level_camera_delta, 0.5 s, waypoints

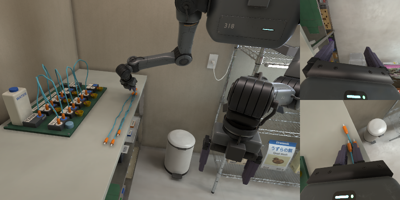R -86 538 1133, 22 79 58, 93 0 -35, 21. L 207 364 321, 0 100 0, 95 0 -32, 94. Base. Camera 590, 3 48 88, 100 -6 0

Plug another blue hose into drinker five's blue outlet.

R495523513497510502500 L500500500 B500500500
